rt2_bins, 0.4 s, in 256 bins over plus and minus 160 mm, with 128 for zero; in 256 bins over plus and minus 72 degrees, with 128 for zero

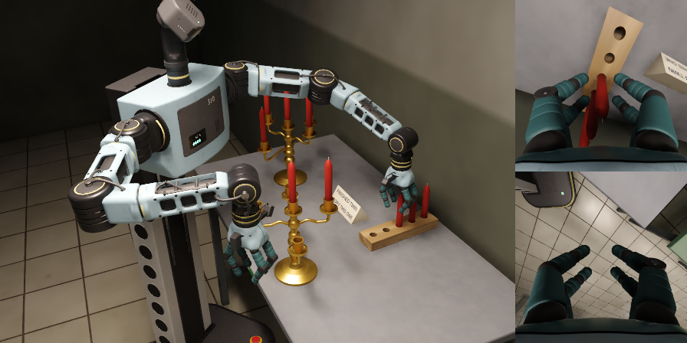R 464 -319 1061, -1 0 -100, 100 -5 -1, 28, tips 19 -22 131, 19 22 131, -19 22 131, -19 -22 131. L 590 322 889, -1 0 -100, -97 25 0, 33, tips 19 25 131, 19 -25 131, -19 -25 131, -19 25 131. Base. Camera 993 -1059 1828, -48 72 -50, 85 52 -7

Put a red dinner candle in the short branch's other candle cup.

0 128 128 128 128 128 128 191 128 128 128 128 128 128 128 128 128 128 128 128 128 128 127 128 128 128 180 128 128 128 128 128 128 128 128 128 128 128 128 128 128 128
